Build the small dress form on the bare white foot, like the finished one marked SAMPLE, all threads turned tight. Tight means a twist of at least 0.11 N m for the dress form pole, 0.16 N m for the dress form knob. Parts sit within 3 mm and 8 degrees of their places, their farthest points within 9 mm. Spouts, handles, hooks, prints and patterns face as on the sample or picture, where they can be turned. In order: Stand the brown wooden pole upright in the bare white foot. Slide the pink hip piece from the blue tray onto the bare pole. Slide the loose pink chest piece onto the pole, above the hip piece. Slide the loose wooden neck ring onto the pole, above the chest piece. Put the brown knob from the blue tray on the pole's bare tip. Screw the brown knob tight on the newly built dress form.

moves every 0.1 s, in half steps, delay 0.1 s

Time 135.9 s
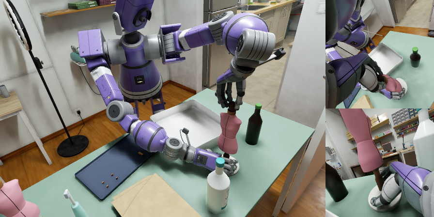C533 R549655388578553534553475419063t516509624i521587625m504587625r488587622e441618432 L548589386506599484534483408021t516472624i521436625m504436625r487440622e552542441

Lt499502499i500497500m500496500r500496500
Lt499503499
Rt481496497 Lt500502500
Li500498500m500498500r500495500
Lr500494500
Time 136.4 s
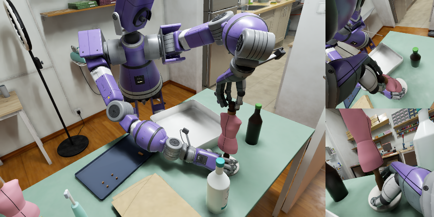C533 R549655388578553534553475419063t516509624i521587625m504587625r488587622e441618432 L548589386506599484534483408027t515475624i521433625m504432625r487436622e552542441

Rt481496498 L502502498500490500500
L500502498500472500500i500499500e504496504
L500502498500444500500
L500500498500412500500
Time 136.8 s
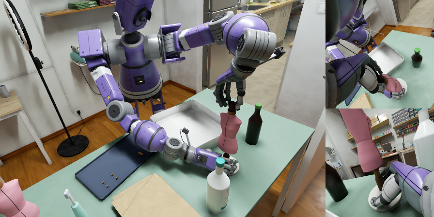C533 R549655388578553534553475419063t516509624i521587625m504587625r488587622e441618432 L548589386507599484542483411029t515476624i521431625m503431625r487430622e552542441

Rr499500501 L500502498500392500500
Rt481496497 L498502496500386500500
L498502496500382500500e558510558
L500502494500382502500e560518562
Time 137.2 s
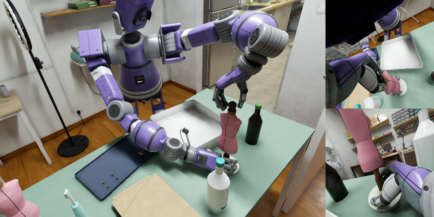C533 R549655388578553534553475419063t516509624i521587625m504587625r487587622e441617432 L548589387517598493589482458030t515476624i521431625m504431625r487430622e560542447

Rt481495497 L502500494498382502500
Rr500500499 L502500494498380500500e549510570
L500500494498382500500
Rt482495497 L500502494500380502500e534516555
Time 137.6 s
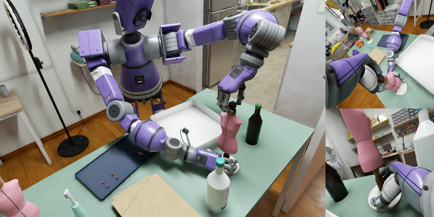C533 R549655388578553534553475419064t516508624i521587625m504587625r487587622e441618432 L548589386517598507591482538030t515476624i521431625m504431625r487430622e570545461

L502500494500382502500e526520543
L504502496500380502500
L504502496500382500500e508508512
Rt482496498 L504502496500382500500
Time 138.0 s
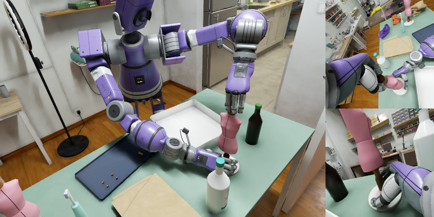C533 R549655388578553534553475419064t516508624i521587625m504587625r487588621e441618432 L547589386506598517532482593030t515476624i521431625m504431625r487430622e576547470

L504502494500380500500
Rt482497498 L506500496498380500500e481486467
L506500498500382500500
L506502500500380500500
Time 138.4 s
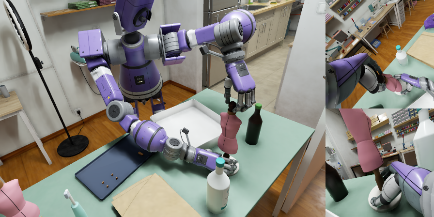C533 R549655388578553534553475419063t516509624i521587625m504587625r487588621e441618432 L548589386493598516462482591030t515476624i521431625m504431625r487430622e574546467

Rr500499501 L504502498500380500500
Rt481496497 L504504500502382500500e452472444
Rt481495497 L502504502502380500500
L502500502502382498500
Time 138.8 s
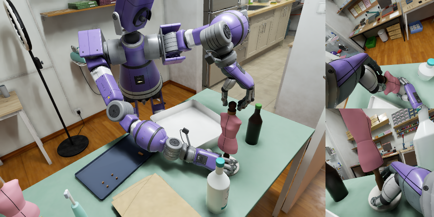C533 R549655388578553534553475419063t516509624i521587625m504587625r488588622e441618432 L548589386483598505407482532030t515476624i521431625m504431625r487430622e567542457

Rr500499500 L502502502502380500500e450484450
L502504502502384500500e450478458
L502500500500398498500e455478468
L500502500500424498500
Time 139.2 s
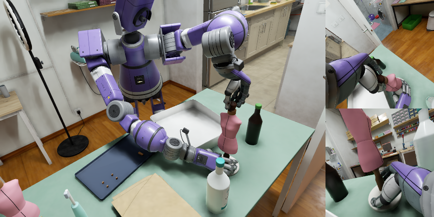C533 R549655388578553534553475419064t516508624i521587625m504587625r488587622e441617432 L548589386485598490419482444030t515476624i521431625m504431625r487430622e557538447

Rt482497498 L500500498500452500500
Rr500500499
L502502498500496500500
hold
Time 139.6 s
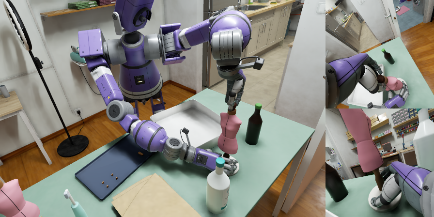C533 R549655388578553534553475419063t516509624i521587625m504587625r488587622e441617432 L548589386490599486446483418030t515476624i521431625m504431625r487430622e553538444

hold
hold
R496516500494500504500t481496498
R496516502494500506500e492500494
R496516502494500506500t481495497r500500501e490496492
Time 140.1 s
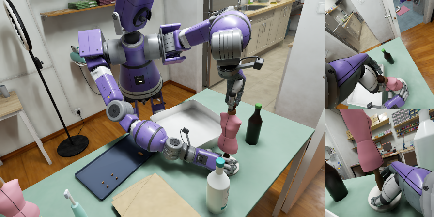C533 R549655388577553534553475419063t516509624i521587625m504587625r488588621e441617432 L548589386491598486445483418030t515476624i521431625m504431625r487430622e553538444

R498516502494500506500e492496492
R498516500494500506500t481494497e494498494
R496516500494500506500r499499500e496498496
Re496500500
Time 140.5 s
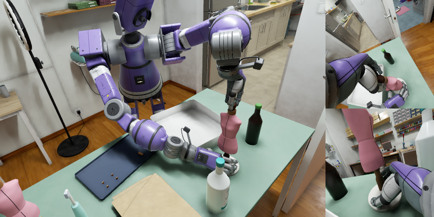C533 R549655388575556534554476419063t516509624i521587625m504587625r488588622e440615429 L548589386491599486445483418030t515476624i521431625m504431625r487430622e553538444

hold
hold
hold
Lt500497500i500501500m500502500r500504500
Lt500492500i500507500m500508500r500506500
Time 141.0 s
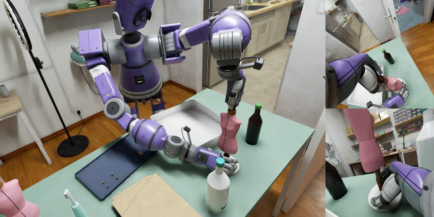C533 R549655388575557533554476419063t516509624i521587625m504587625r488588622e439614428 L548589386491598486445483418030t515476624i521431625m504431625r487430622e553538444

Lt500497500i500503500m500502500r500505500
Lt501495499r500503500
Lt501495498i500500499
Lt501492498i500502499m501502499r500502500
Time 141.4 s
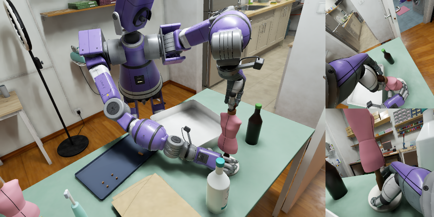C533 R549655388575557533554476419063t516509624i521587625m504587625r488588622e439614428 L548589386491598485445483418022t515472624i521435625m503434625r487436622e553538444

Rt482494497 Lm501502500r500503500
Lt500494499i500502500
L502500500500502500500
L502500500500518500500
Rt482495498 L504502498500538500500
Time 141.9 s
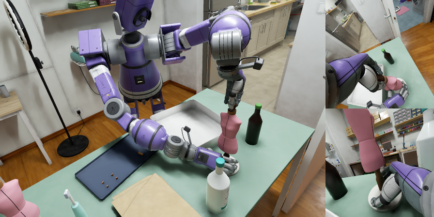C533 R549655388575557533554476419064t516508623i521587625m504587625r488588622e439614428 L548589386490598486445483418020t515470624i521435625m504435625r487439622e553538444

Rr499499499 L504502496500570500500t500494499i500502500m500501500e517488523
Rt482496498 L504502496500594500500
L502500498502612500500i500502500
L502500496502618500500e544498550
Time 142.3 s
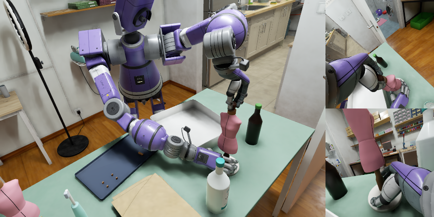C533 R549655388575557533554476419063t516509624i521587625m504587625r488588621e439614428 L548589385485598491416483449019t516470624i521436625m504435625r487439622e556536448

Rr499498501 L500502496500620500500
L500502496500622500500t498494498
Rt481495497 L500502498500620502500e556542554
L500502498500620500500
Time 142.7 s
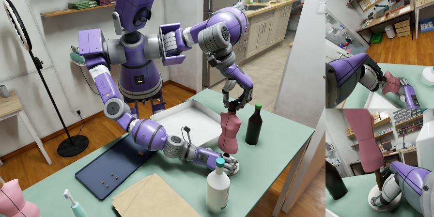C533 R549655388575557533554476419063t516509624i521587625m504587625r487588621e439614428 L548589385483598503403483517018t517469624i521436625m504435625r487439622e566538458

R496518500 L500502498500620500500t497495499m500502499
Rr500498500 L500502498500620500500
L500502498500620502500
L502502498498620502500
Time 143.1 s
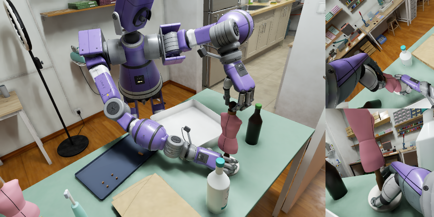C533 R549655388575557533554476419063t516509624i521587625m504587625r487588622e440614428 L547589386491598516449482584018t517469624i521436625m504435625r487439622e574546467

L502502498498622502500
L502502500498622502500
L502502498500620500500e491512476
Rr500497500 L502502498500618500500
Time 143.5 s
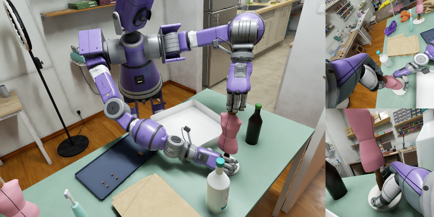C533 R549655388575557533554476419063t516509624i521587625m504587625r487588622e440614428 L547589386507598516538482591018t516469624i521437625m504435625r487439622e576552468

Rt481496497 L500500498500620502500i500502499
L500502498500620502500e464500439
L500502498500622502500
L502500500500622500500m500501500e449488430
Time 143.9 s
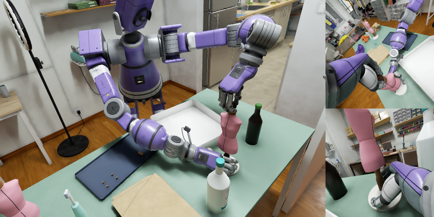C533 R549655388575557533554476419064t516508623i521587625m504587625r487588621e439614428 L548589387517598506593482533018t516469624i521437625m504435625r487439622e572553459

Rt481497498 L502500498500620500500
Rt481498498 L500500498500618500500
L500502498502614500500t497494498m500503499r500501500e444478450
Rt481498497 L500502498502602500500e447446468
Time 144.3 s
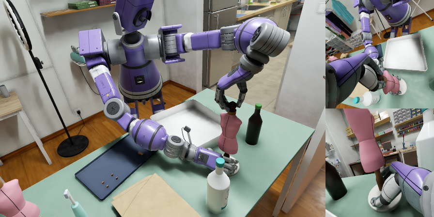C533 R549655388575557533554476419064t516508624i521587625m504587625r488587621e439614428 L548589387516598491587482453018t516469624i521437625m504435625r487439622e562552446

L500500498500584500500m500502500e457440482
L500498498500562500500t497494499m500501500e470460491
L500500498502538500500t499497500i500501500
Lt501500500i500499500m500500499
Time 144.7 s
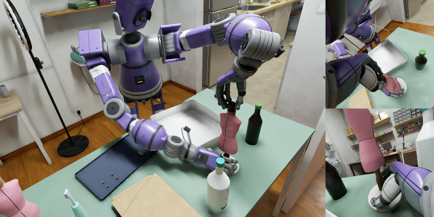C533 R549655388575557533554476419064t516508623i521587625m504587625r488587621e439614428 L548589386508598484546482413018t516469624i521437624m504436625r487440622e553543441

Lt500501500m500499500r500498500
Rt481499498r499498501 Lt500502500i500498500m500498500r500497500
Lt499502499i500497500m500497500r500496500
Lt499502499i500497500m500496500r500496500
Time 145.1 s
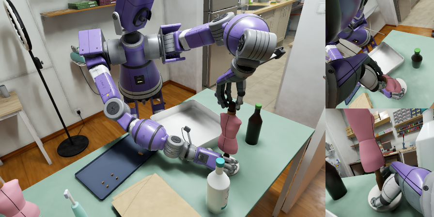C533 R549655388575557533554476419064t516508623i521587625m504587625r488587621e439614428 L548589386507598484539483410021t517471625i521436625m504435625r487439622e552543441

Lt499502499i500499500
Lr500499500
L502502498500490502500
L500502498500474502500
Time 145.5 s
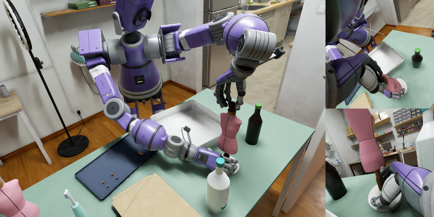C533 R549655388575557533554476419063t516509624i521587625m504587625r487587622e439614428 L548589386507598484539483410027t516474624i521434625m504431625r487435622e552543441

Rt480498498r499498500 L500502498500446500500i500499500r500498500e514498513
L500502496500418500500
L500502496500396500500e537494537
L500502496500388500500t500501501i500499501r500496500
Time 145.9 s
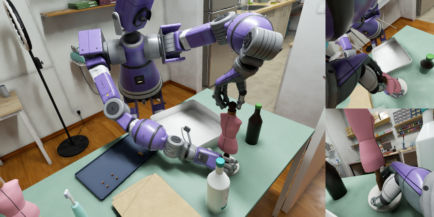C533 R549655388575557533554476419063t516509624i521587625m504587625r487587622e439614428 L548589386512598487568482429027t516475624i521433625m504431625r487434622e555543443

R496518502t481497497r500498499 L500502496500386500500t499501501i500498501e558510558
L500500496500386502500
Rt481496497 L502502494500386502500e556518566
L500502494498384500500
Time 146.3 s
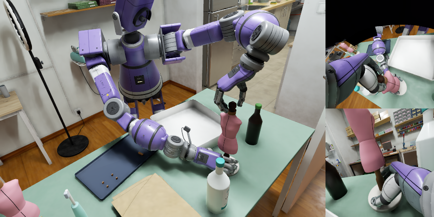C533 R549655388575557533554476419063t516509624i521587625m504587625r487587622e439613428 L548589386518598498598482488029t515476624i521432625m504431625r487430622e565544454

Rt481495498 L500502494498386500500e542516564
L502500494498386500500e534518555
L504500494500386502500
Rt481494497r500498501 L504500494500384502500e517508533
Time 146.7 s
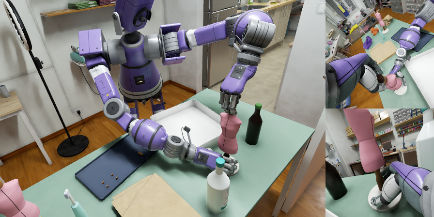C533 R549655388575557533554476419063t516509625i521587625m504587625r487587621e439614428 L547589386513598513569482570029t515476625i521431626m504431625r487430622e574547466

Rt481494497 L504502496500386502500e509508516
Rt481493497 L504502496500384500500e502506500
L504502496500382500500
Rt482493497r499499500 L504502496500384500500
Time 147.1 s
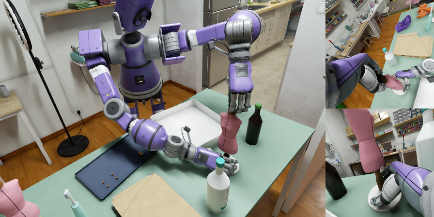C533 R549655388575557533554476419063t516509625i521587625m504587625r488586622e439613428 L548589386501598518506482598029t515476625i521431626m504431625r487430622e576548470

Rt482492497r499500500 L504500498500384500500
L504502498500384500500
L506502498500384500500e462474451
L506502500502382500500
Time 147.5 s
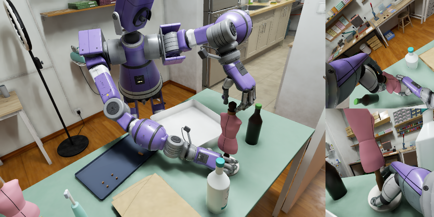C533 R549655388575557533554476419063t516509624i521587625m504587625r488586622e439613428 L548589386487598511426482565029t515476625i521431626m504431625r487430622e572544463

Rt482491497r499501500 L504500500502386500500e452472448
L502504502502384500500
L502502502500388498500
Rt483491497 L502504502502394498500e458496456
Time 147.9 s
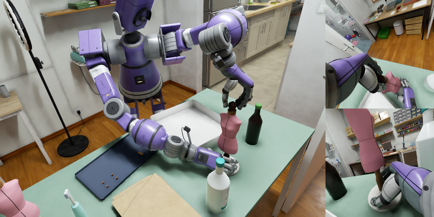C533 R549655388575557533554476419064t516508624i521587625m504587625r487586622e439613428 L548589386482598498402482490029t515476625i521431626m504431625r487430622e563539453

L500502500500414500500e461482471
L500500498500442500500
Rr500502500 L502500500500466500500
Rt483492497
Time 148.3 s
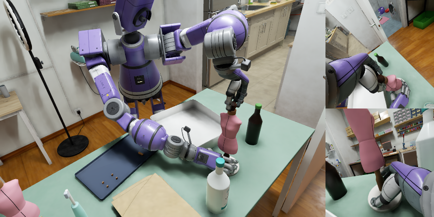C533 R549655388575557533554476419064t516508624i521587625m504587625r487586622e439614428 L548589386486598489423482438029t515476625i521431626m504431625r487430622e555538446

hold
hold
Rt482493497
L502502496
Rt482494497r499500500
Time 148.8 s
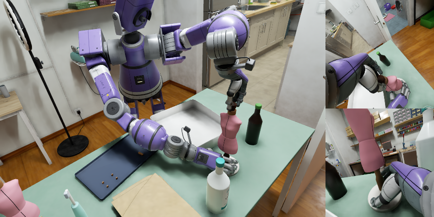C533 R549655388575557533554476419064t516508624i521587625m504587625r488588621e439614428 L548589386488598488430483431029t515476625i521431626m504431625r487430622e555538446

Lt500496500i500503500m500503500r500504500
Rt482495497 L500502496t500494500i500506500m500505500r500509500
Rt483496497 Lt500494500m500505500r500506500
Rt483497497r500499500 Lt500499500i500506500m500505500r500506499
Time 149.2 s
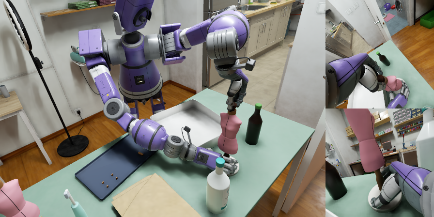C533 R549655388575557533554476419064t516508623i521587625m504587625r487588621e439614428 L548589386488598488429483431022t515472625i521435626m504435625r487435622e555538445

Li500505500m500505500r500504500
Rt483498497r500498501 Lt500497499i500502499m500500499r500505500
Lt501490498i500502499m500500499
Lt501489497i500503498
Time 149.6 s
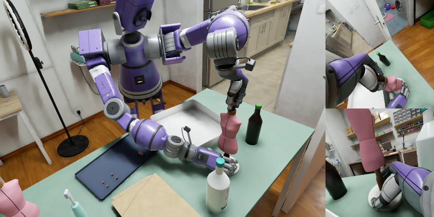C533 R549655388575557533554476419064t516508622i521587625m504587625r488589621e439614428 L548589386488598488429483431020t515473625i521438626m504438626r487440622e555538445

L502502498500502500500t501491498m500502500
Rt482499498r499497500 L502502498500516500500
L504502498500538500500
L504502496500568500500m500502499
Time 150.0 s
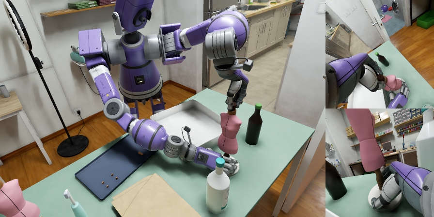C533 R549655388575557533554476419064t516508622i521587625m504587625r488589622e439614428 L548589385487598489424482437018t516470624i521437625m504437625r487442622e555538446

Rt482499498 L504502496500594500500e533492539
Rt482500498r499496500 L502500496500610500500
L500502494500616500500
L500502494500618500500
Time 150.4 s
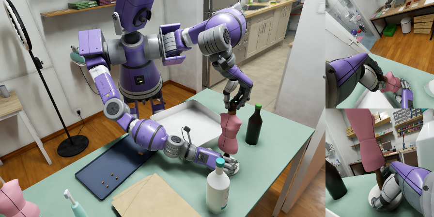C533 R549655388575557533554476419064t516508622i521587625m504587625r487589622e439614428 L548589385482598499402482497018t516470624i521437625m504437625r487442622e561537453

Rt482500498r500495500 L500502494500620500500
Rt482501498 L500502496500620500500
L500502496500618500500t499493498
Rr500494500 L498502496500620500500
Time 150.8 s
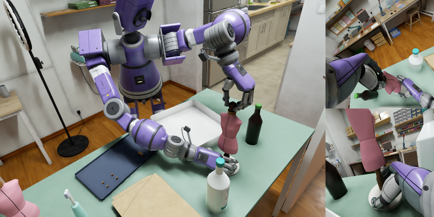C533 R549655388575557533554476419063t516509622i521587625m504587625r487589622e439614428 L548589386488598513432482571018t516470624i521437625m504437625r487442622e571542463

L498502496500620502500
Rt482501498 L500502498500618502500e517524523
L500502498500618502500
Rt482502498r500494499 L498500498500618502500
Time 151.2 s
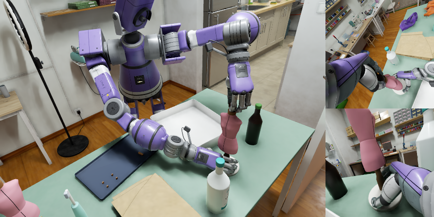C533 R549655388575557533554476419063t515509623i521587625m504587625r488588622e439614428 L547589386500598518498482598017t516470624i521437625m504437625r487442622e576549469

L500502498500620502500
Rt483502498 L500502500500620502500e483508463
Rt483502499r499495500 L500500500500618502500
R494518498496500502500 L500500500500620502500
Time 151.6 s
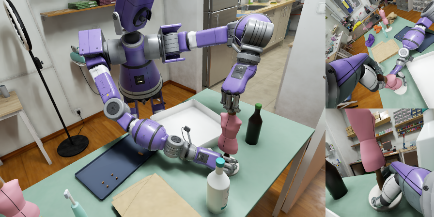C533 R549655388575557533554476419062t515510623i521587625m504587625r488587621e439614428 L548589386515598511577482561017t516470624i521437625m504437625r487442622e575552465

L500502500500622502500t498494498e457498432
L500502500502618502500
R496518500t482501498 L502500500502620500500e442490434
Rt482500498 L502502500502610500500
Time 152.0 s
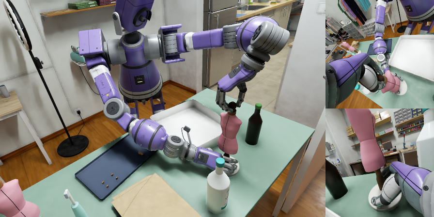C533 R549655388575558534555476420062t516510624i521587625m504587625r488587621e439614428 L548589386517599497597483483018t515470624i521437625m504437625r487442622e567552452

L502500500500606500500e452484456
Rt482499498r499496501 L502500500502602500500e449460466
L502500498502604498500e445438476
L504500498500592498500e456444486
